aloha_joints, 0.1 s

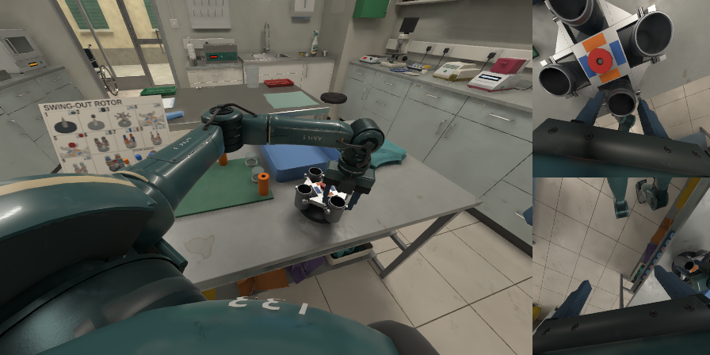R joints 137 46 -106 109 -55 97 -119, 370 -190 332, 0 0 -100, 0 100 0, 110. L joints 87 23 -89 86 -93 90 76, 497 76 101, 0 1 -100, 22 -97 -1, 60. Torso joints 314. Base. Head 35 41. Camera 98 48 491, 62 43 -66, 57 -82 0
[1.517, 0.402, -1.559, 1.500, -1.624, 1.565, 1.322, 0.54, 2.383, 0.809, -1.858, 1.908, -0.952, 1.697, -2.085, 1.00, 0.314, 0.000, 0.000, 0.000, 0.610, 0.714]

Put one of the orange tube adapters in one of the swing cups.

[1.548, 0.410, -1.539, 1.508, -1.598, 1.598, 1.322, 0.54, 2.383, 0.809, -1.858, 1.908, -0.952, 1.697, -2.084, 1.00, 0.314, 0.000, 0.000, 0.000, 0.609, 0.714]
